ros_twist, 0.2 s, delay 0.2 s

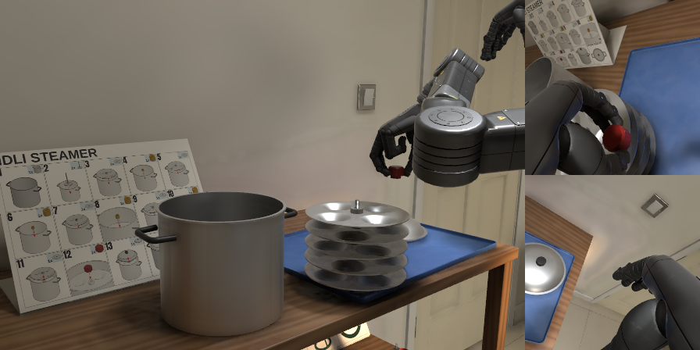R 434 42 460, 0 0 -100, 100 0 0, 96, tips 15 -12 123, 21 106 124, 4 106 125, -13 107 122, -28 104 102. L 431 362 222, 0 0 -100, -64 -77 0, 25, tips 15 -27 124, 24 -67 125, 6 -67 124, -10 -42 56, -22 -42 51. Base. Camera -349 1106 403, 86 -48 -18, -48 -88 0

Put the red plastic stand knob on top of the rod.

right_twist: {linear: {x: -0.002, y: -0.001, z: 0.001}, angular: {x: 0.00, y: 0.00, z: 0.00}}
right_gripper: {position: 0.096}
right_thumb: {thumb_x: 0.000, thumb_y: 0.000, thumb_z: 0.000}
right_index: {index_x: 0.000, index_y: 0.000, index_z: 0.000}
right_middle: {middle_x: 0.000, middle_y: 0.000, middle_z: 0.000}
right_ring: {ring_x: 0.000, ring_y: 0.000, ring_z: 0.000}
right_little: {little_x: 0.000, little_y: 0.000, little_z: 0.000}
left_twist: {linear: {x: 0.000, y: -0.002, z: 0.001}, angular: {x: 0.00, y: 0.00, z: 0.00}}
left_gripper: {position: 0.010}
left_thumb: {thumb_x: 0.000, thumb_y: 0.000, thumb_z: 0.000}
left_index: {index_x: 0.000, index_y: 0.000, index_z: 0.000}
left_middle: {middle_x: 0.000, middle_y: 0.000, middle_z: 0.000}
left_ring: {ring_x: 0.000, ring_y: 0.000, ring_z: 0.000}
left_little: {little_x: 0.000, little_y: 0.000, little_z: 0.000}
cmd_vel: {linear: {x: -0.122, y: 0.239}, angular: {z: -0.20}}
